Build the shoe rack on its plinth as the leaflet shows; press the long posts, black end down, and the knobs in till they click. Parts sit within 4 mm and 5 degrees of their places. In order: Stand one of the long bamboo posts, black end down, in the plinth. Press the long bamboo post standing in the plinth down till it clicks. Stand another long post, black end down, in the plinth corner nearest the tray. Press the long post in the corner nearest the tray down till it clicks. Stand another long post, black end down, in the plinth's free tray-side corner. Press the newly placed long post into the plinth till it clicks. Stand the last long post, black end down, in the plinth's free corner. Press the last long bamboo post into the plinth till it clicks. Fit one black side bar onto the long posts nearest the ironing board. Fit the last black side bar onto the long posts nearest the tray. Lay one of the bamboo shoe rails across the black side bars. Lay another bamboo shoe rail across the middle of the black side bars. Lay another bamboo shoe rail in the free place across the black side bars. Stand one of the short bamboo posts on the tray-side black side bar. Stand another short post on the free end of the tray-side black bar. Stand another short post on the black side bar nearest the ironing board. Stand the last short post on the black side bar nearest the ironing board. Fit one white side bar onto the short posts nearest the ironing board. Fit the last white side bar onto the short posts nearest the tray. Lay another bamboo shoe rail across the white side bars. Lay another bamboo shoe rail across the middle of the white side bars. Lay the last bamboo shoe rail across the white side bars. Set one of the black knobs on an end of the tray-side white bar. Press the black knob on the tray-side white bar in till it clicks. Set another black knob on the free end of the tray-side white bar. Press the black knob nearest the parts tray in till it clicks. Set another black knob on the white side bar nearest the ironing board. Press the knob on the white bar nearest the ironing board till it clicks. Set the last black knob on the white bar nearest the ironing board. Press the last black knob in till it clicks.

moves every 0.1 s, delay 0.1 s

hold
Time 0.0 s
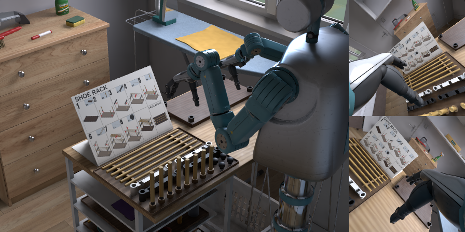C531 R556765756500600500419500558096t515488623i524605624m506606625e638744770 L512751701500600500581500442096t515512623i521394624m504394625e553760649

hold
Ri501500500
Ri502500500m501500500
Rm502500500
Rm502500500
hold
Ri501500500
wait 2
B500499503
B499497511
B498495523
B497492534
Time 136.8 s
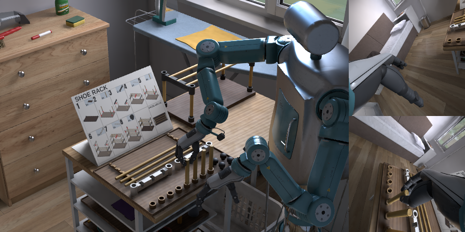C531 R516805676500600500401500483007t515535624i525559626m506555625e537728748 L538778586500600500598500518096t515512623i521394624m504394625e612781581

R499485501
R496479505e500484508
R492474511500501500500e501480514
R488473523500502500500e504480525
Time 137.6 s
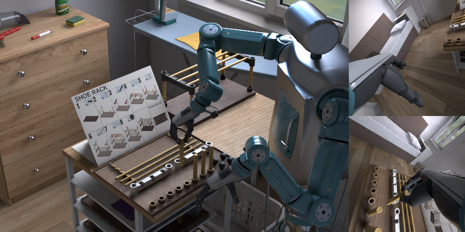C531 R510788692500600500401500486007t515535624i524559626m506555625e540716765 L538778586500600500598500518096t515512623i521394624m504394625e612780581

R491479558500503499500e530490550
R491479559500503499500e534492547
R492481559500503500500e536496545
R492480558501503500500e540499540
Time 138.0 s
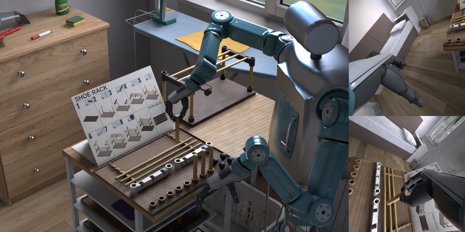C531 R506779717500600499400500491007t515535624i524559626m506555625e553711787 L538778586500600500598500518096t515512623i521394624m504394625e612780581

R491480559501503500500e540501534
R491480559500503500500
R491481559500503500500
R491480559501503500500t501509497i498492497m501498499
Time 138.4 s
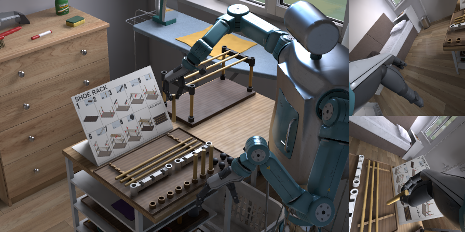C531 R503770743500600499400500495007t515535624i524559626m506555625e571712803 L538778586500600500598500518096t515512623i521394624m504394625e612780581

R491480559501503500500
R492480558500504500500
R492481559500504500500
R491481559501503500500
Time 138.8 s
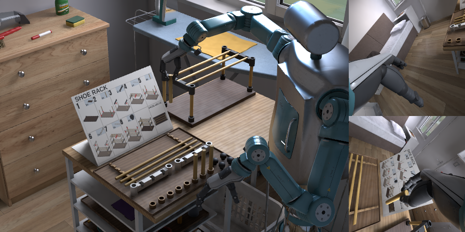C531 R499761768499600499400499500007t515535624i524559625m507555625e584716810 L538778586500600500598500518096t515512623i521394624m504394625e612780581

R491481559501503500500
R491481559501503500500
R492481558501503500500
R492484555501503500500
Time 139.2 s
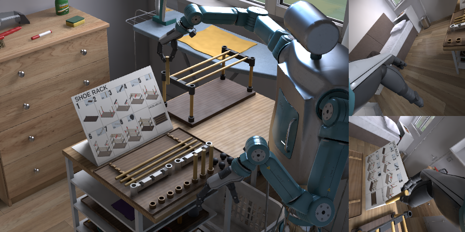C531 R495753794500600499400500505007t515535624i524559625m507555625e589717812 L538778586500600500598500518096t515512623i521394624m504394625e612780581

R492489551501503500500
R494496543m500499500
R495502533500502500500
R497507521
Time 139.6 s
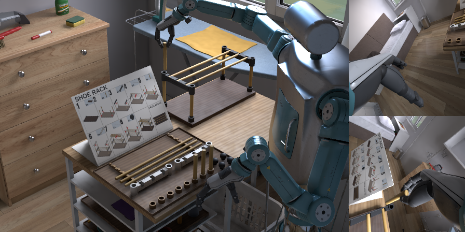C531 R493748816500600499400500508007t515535624i524559625m507555625e587716811 L538778586500600500598500518096t515512623i521394624m504394625e612780581

R498511512
R499509505
R500504501
R500501500
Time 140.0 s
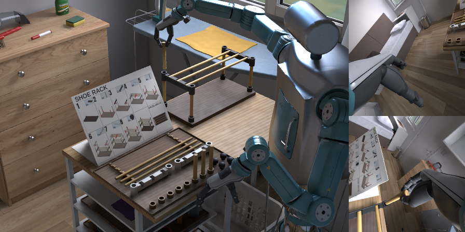C531 R491751823500600499400500509007t515535624i524559626m507556625e585716810 L538778586500600500598500518096t515512623i521394624m504394625e612780581

hold
R500500500
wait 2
R500501500501500501500
R500504501
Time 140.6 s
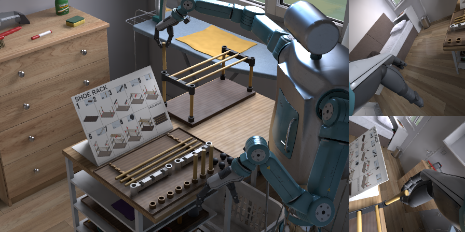C531 R492752823500600500400500510007t515535624i524559626m507556625e585716810 L538778586500600500598500518096t515512623i521394624m504394625e612780581

R501506501501500501500
R501506500501500502500
R500505500501500502500
R500505500
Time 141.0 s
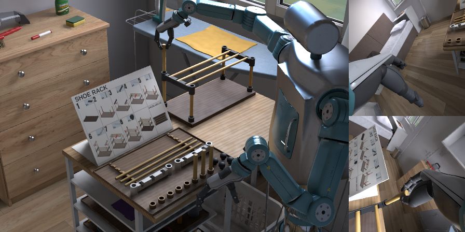C531 R492754823497600501401497510007t515535624i524559626m507556625e587717811 L538778586500600500598500518096t515512623i521394624m504394625e612780581

R500506500
R500506500
R501506500
R501506500
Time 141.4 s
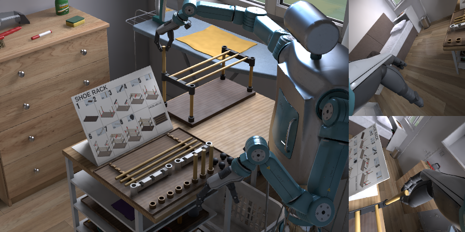C531 R492757823497600502401497510007t515535624i524559626m507556625e588717811 L538778586500600500598500518096t515512623i521394624m504394625e612780581

R500505501
R500505500
R500506500
R500506500
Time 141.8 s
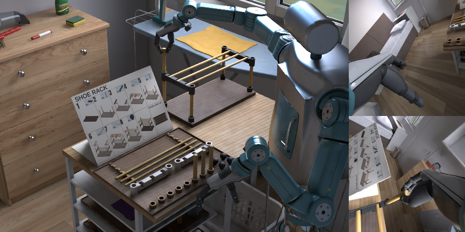C531 R492759823497600501401497510007t515535624i524559626m507556625e588718811 L538778586500600500598500518096t515512623i521394624m504394625e612780581

R500504500
R500501500500500501500
hold
hold
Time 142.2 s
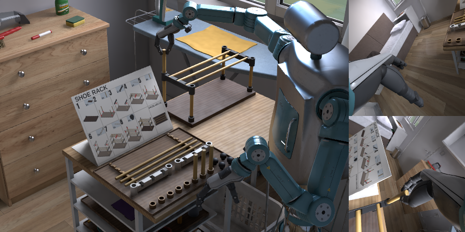C531 R492760823496600502401496510007t515535624i524559626m507556625e589718811 L538778586500600500598500518096t515512623i521394624m504394625e612780581

R499499500i499493498
Rt500504499i500497499m500499500
R500498500t500499500i499500500m500501500
Ri499501500
Rt500498500i499502500m500502500
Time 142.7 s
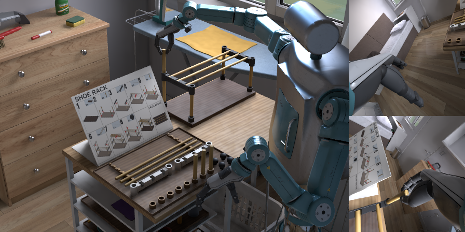C531 R492760823496600502401496510008t514535624i524560626m507556626e589718811 L538778586500600500598500518096t515512623i521394624m504394625e612780581

Rt500498500i500502500m500503500
Rt500496500i500504500m500504500
Rt501495500i500505500m500508500
R500496499i500503500
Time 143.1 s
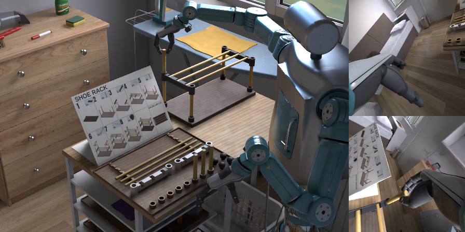C531 R492760823496600502401496510014t514531624i524563626m507559625e589718812 L538778586500600500598500518096t515512623i521394624m504394625e612780581

R500489499
R500483496500499500500t500497500i500503500m500504500
R500481491500496499500t500496500i500504500m500504500
R500484481500493499500
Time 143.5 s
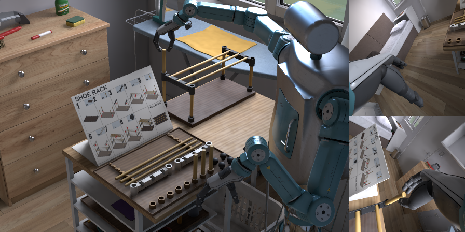C531 R492756823496600501401496509024t515527624i524566626m507566625e588718811 L538778586500600500598500518096t515512623i521394624m504394625e612780581

R502490469500489500500
R505499459500484500500
R507508450500480499500
R508514444500478499500
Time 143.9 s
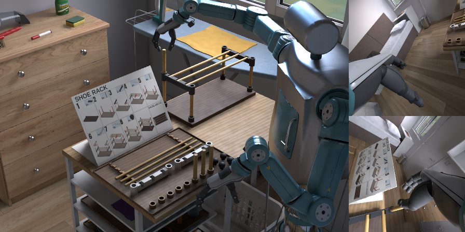C531 R493751810496600501400496493030t515524624i524570626m507569625e589717811 L538778586500600500598500518096t515512623i521394624m504394625e612780581

R509518441499477499500
R510519440499477500500
R510520439499476500500
R511520439499476499500
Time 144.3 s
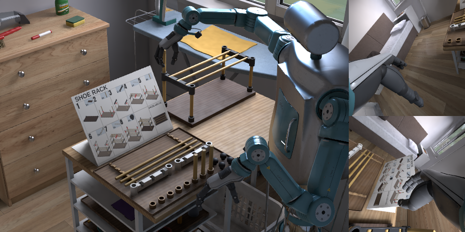C531 R496758785497600501408497460030t515524624i524570626m507569625e589718812 L538778586500600500598500518096t515512623i521394624m504394625e612780581

R510521440500476499500
R510521440500476500500e479496491 Le500500500
R510521440499477500500e475495489
R512520441499477500500
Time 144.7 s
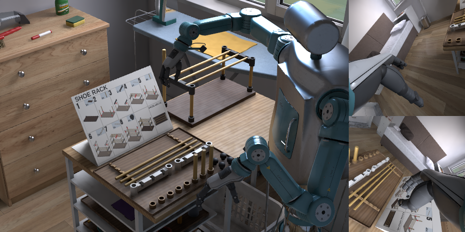C531 R501767758498600500429498430030t515524624i524570626m507569625e581718809 L538778586500600500598500518096t515512623i521394624m504394625e612780581

R515521441500476499500
R519520442500477499500
R525518444500477500500
R530516446500477500500e475501481
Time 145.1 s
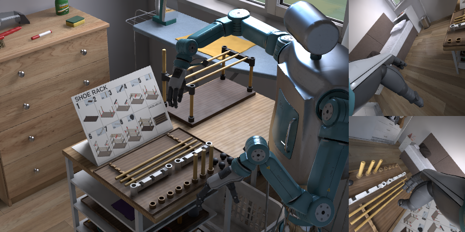C531 R507776733499600499457499410030t515524624i524570626m507569625e569717802 L538778586500600500598500518096t515512623i521394624m504394625e612781581

R533515447500477500500e474500478
R533515449500478499500e473502475
R532516451500479499500e473506472
R529518457500481500500e476508472
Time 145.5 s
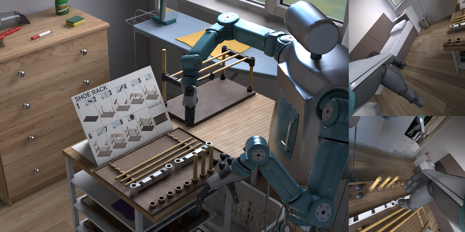C531 R521783709499600500491500400030t515524624i524570626m507569625e557718792 L538778586500600500598500518096t515512623i521394624m504394625e612781581

R523521466500485500500e480509474
R516521477500490500500
R509519487500495500500
R503514495500497500500
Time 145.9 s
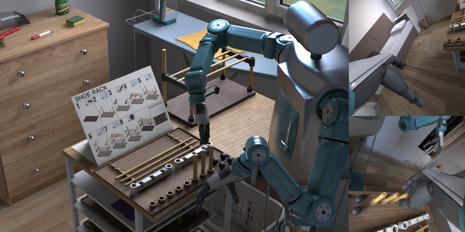C531 R531792694500600500514500401030t515524624i524570626m507569625e548722781 L538778586500600500598500518096t515512623i521394624m504394625e612780581

R501507499
R500502500
R500501500
hold
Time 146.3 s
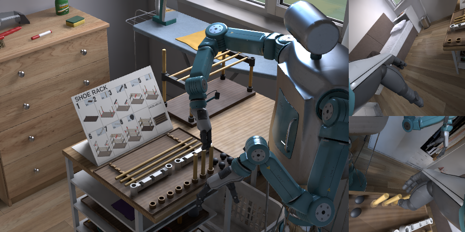C531 R532796692500600500516500401030t515524624i524570626m507569625e547724779 L538778586500600500598500518096t515512623i521394624m504394625e612780581

hold
hold
R500504499
R500508499
R500513499
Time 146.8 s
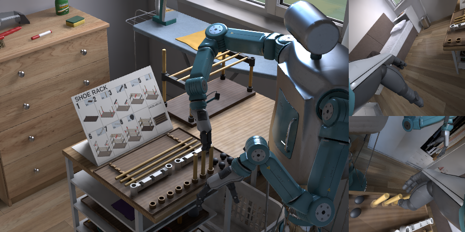C531 R532797692500600500516500401030t515524624i524570626m507569625e547724779 L538778586500600500598500518096t515512623i521394624m504394625e612780581

R500515499499500499500t500503500i500495500m500497500
R500515499t500505500i500493500m500495500
R499513500t500505500i500493499m500495500
R500509500t500504500i500493499m500494500
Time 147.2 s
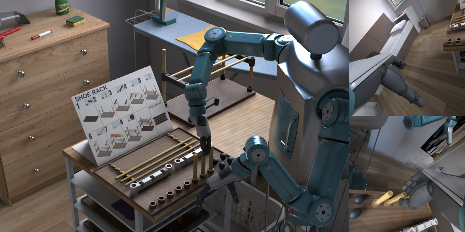C531 R532803692501600499516499401022t515528624i524564626m507566626e547728778 L538778586500600500598500518096t515512623i521394624m504394625e612780581

R500505500t500504500i500494500m500494500
Rt500504500m500494500
Rt500504500i500495500m500494500
R500500500t500504500i500494500m500494500
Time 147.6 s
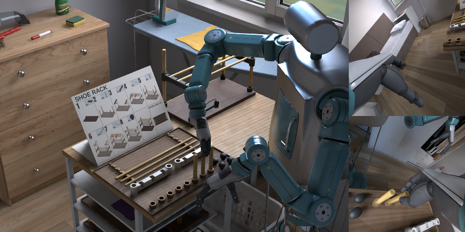C531 R532805692501600499516499401011t515532624i524558626m507559626e547730778 L538778586500600500598500518096t515512623i521394624m504394625e612780581

Rt500499500i500494500m500500499
Rt500505499i500499499m499498498
Rt501510497i499498498m499496498
Rt501512496
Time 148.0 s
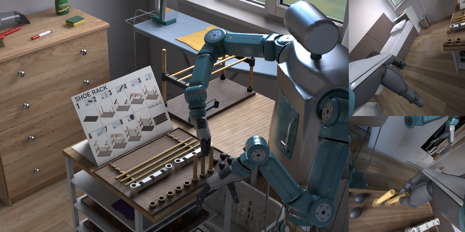C531 R532805692501600499516499401009t515532625i524555626m506557625e547729778 L538778586500600500598500518096t515512623i521394624m504394625e612780581

Rt501508498
R500499500m500495498
R500492500i499497499
R499483501500501500500t500507498e500487503
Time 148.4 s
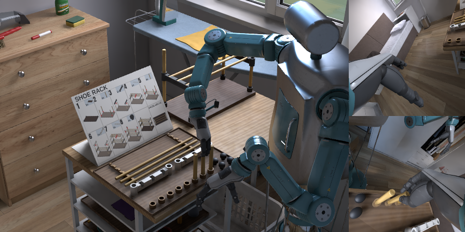C531 R532805692501600499516499401008t516533624i524555625m506558626e547729778 L538778586500600500598500518096t515512623i521394624m504394625e612780581

R495475506500503500500
R491470512500506500500
R487468525501511500500
R484467538500516500500
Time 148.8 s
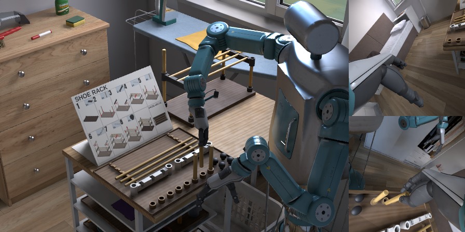C531 R529793696500600499509499400008t516533624i524555625m506558626e549724782 L538778586500600500598500518096t515512623i521394624m504394625e612780581

R484468549500519500500
R486470556500521500500t500509498i499496499
R488471559500523500500t500510497i499496498m500494497e546490538
R490471560500524499500
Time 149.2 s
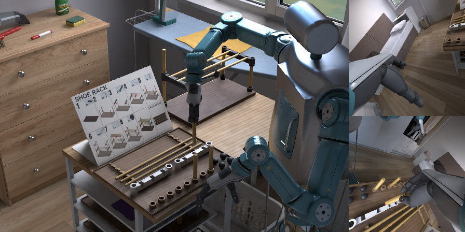C531 R523780718499600499479499402008t516533624i524555625m506558626e563718798 L538778586500600500598500518096t515512623i521394624m504394625e612781581

R492471561501523499500
R494471562501523499500i499496499
R496470561501523500500
R498470561501523500500
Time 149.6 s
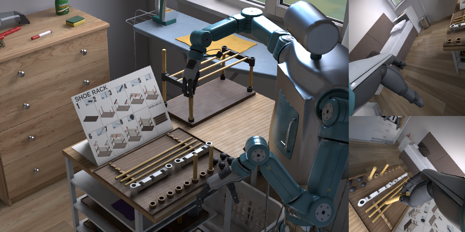C531 R520767745500600499446499416008t516534624i524555625m507557625e584718810 L538778586500600500598500518096t515512623i521394624m504394625e612781581

R501469561500523500500
R503469561500522500500
R504473557501521499500
R504478552501519499500e519508501
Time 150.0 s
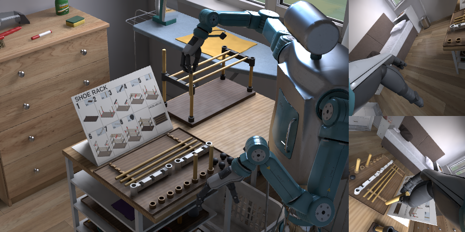C531 R521753771499600499421499438007t516534624i524555625m507557625e602722814 L538778586500600500598500518096t515512623i521394624m504394625e612781581

R503486542501515500500e514507501
R503495533501512500500e511506500
R502504522501508499500
R501509513501505500500
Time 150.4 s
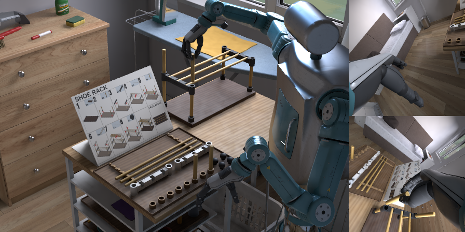C531 R523749788499600499410499457007t516534624i524555625m507557625e609725815 L538778586500600500598500518096t515512623i521394624m504394625e612781581

R500508506
R500504501
R500502500
Rt499510497
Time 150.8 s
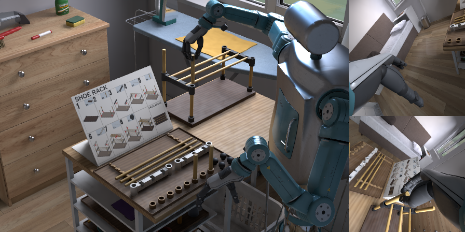C531 R523752790499600500409499459007t516534624i524555625m507557625e611725815 L538778586500600500598500518096t515512623i521394624m504394625e612780581

hold
hold
R500501500
R499503499
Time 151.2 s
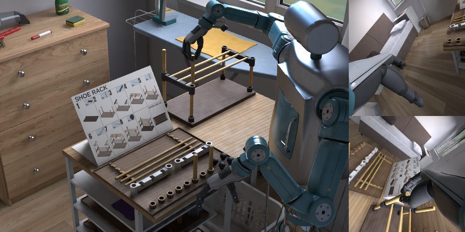C531 R523752790499600500409499459007t515534624i524555625m507558625e611726815 L538778586500600500598500518096t515512623i521394624m504394625e612780581

R499505499501500501500
R500506499501500502500
R500506499501500502500
R500505499
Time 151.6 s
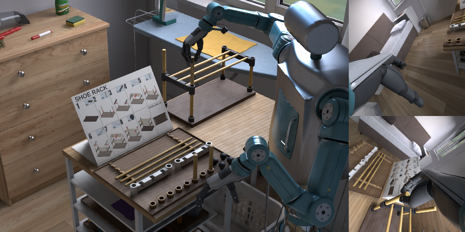C531 R522754790498600501409498459007t515534624i524555625m507558626e612726815 L538778586500600500598500518096t515512623i521394624m504394625e612780581

R500505500
R500506500
R501506500
R500506500
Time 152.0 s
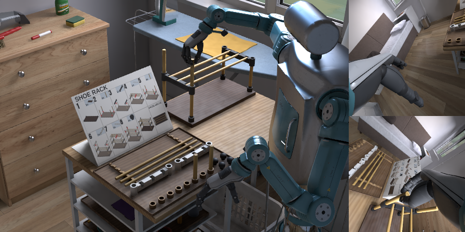C531 R522757790497600502409498459007t515534624i524555625m507558626e613726815 L538778586500600500598500518096t515512623i521394624m504394625e612780581

R500506500
R500505500
R500505500
R500506500
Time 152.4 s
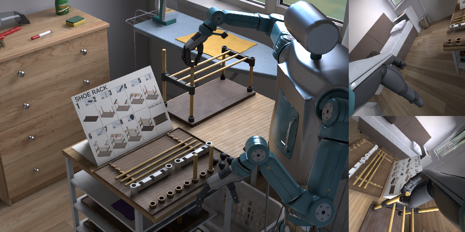C531 R523759790497600502409498459007t515534624i524555625m507558626e613726815 L538778586500600500598500518096t515512623i521394624m504394625e612780581

hold
hold
R500500500t499508497i499497499m500495498
R500499500t500504499i500499499m500498499
Rt500499500i500501500m500501500
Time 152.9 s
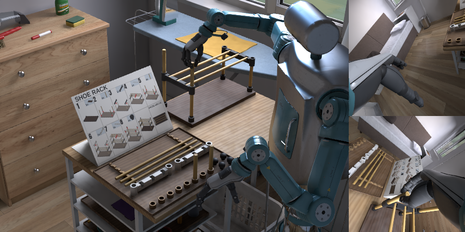C531 R523760790497600502409498459008t515533624i524555625m507558625e614726815 L538778586500600500598500518096t515512623i521394624m504394625e612780581

Rm500501500
Rt500498500i500502500m500502500
Rt500498500i500502500m500502500
Rt500496500i500505500m500505500
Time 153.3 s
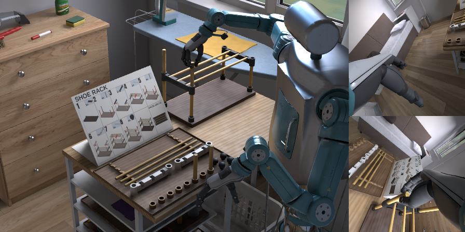C531 R523760790497600502409498459011t515531624i524557625m507560626e614726815 L538778586500600500598500518096t515512623i521394624m504394625e612780581

R500499500t500496500i500508500m500506500
R500494500t501498500
R500487499t501501500i500503500m500501499
R501482495500499500500t500496500i500506500m500504499
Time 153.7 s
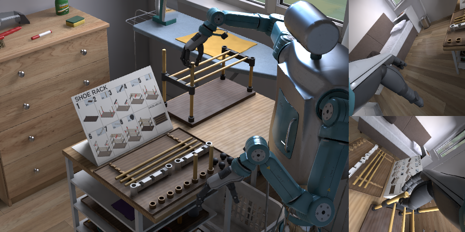C531 R523759790497600502409498459022t515528624i524564625m507566626e614726815 L538778586500600500598500518096t515512623i521394624m504394625e612780581

R502481491500496500500t500496500m500504500
R504487481500492500500
R507496471500488499500e494500500
R509506460500484499500e493501500
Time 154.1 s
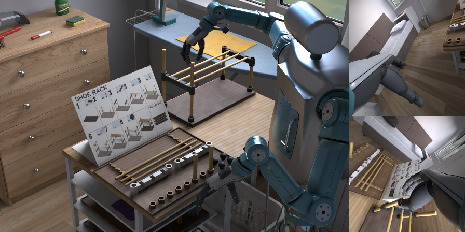C531 R523752785497600501412498453030t515525624i524570625m507569625e611725815 L538778586500600500598500518096t515512623i521394624m504394625e612780581

R510514452499480499500e491500500
R510520447499478499500
R510523444500476500500
R511525443500476500500
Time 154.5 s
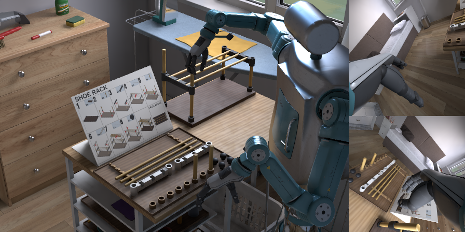C531 R528757765498600501428499431030t515524624i524570625m507570625e607724815 L538778586500600500598500518096t515512623i521394624m504394625e612780581

R511526443499476499500
R511526443499476499500
R511526443499476499500
R510526443500476499500
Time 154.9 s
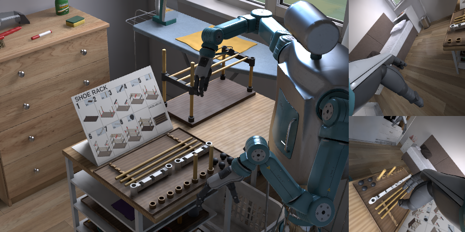C531 R532768740499600500458500409030t515524624i524570625m507570625e592720813 L538778586500600500598500518096t515512623i521394624m504394625e612780581

R510527443500476500500e444491474
R510528444499476500500e444494467
R509529447500478500500e446500461
R508530455500482500500e456507463
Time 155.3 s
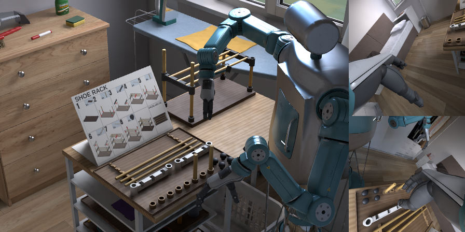C531 R537780716500600500493500400030t515524624i524570625m507570625e569716802 L538778586500600500598500518096t515512623i521394624m504394625e612780581

R506530466499486500500e467509467
R504526479499491500500e480509479
R502520490500495500500e490510489
R500512496
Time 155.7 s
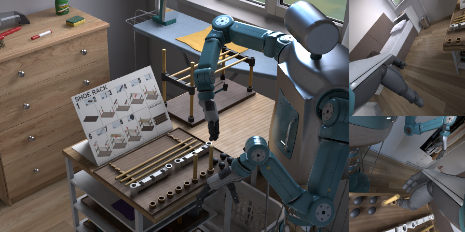C531 R540792701501600500515500401030t515524624i524570625m507570625e553720788 L538778586500600500598500518096t515512623i521394624m504394625e612781581

R499506499
R500502500
hold
hold
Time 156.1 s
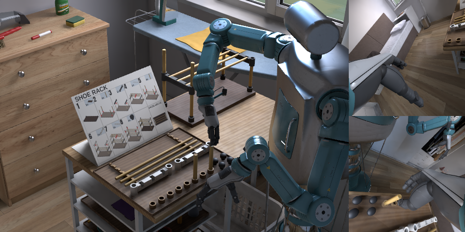C531 R540796700501600501516500401030t515524624i524570625m507570625e552722787 L538778586500600500598500518096t515512623i521394624m504394625e612780581

R500504500
R500508500499500501500
R500513500
R500516500t500504500i500498500m500497500
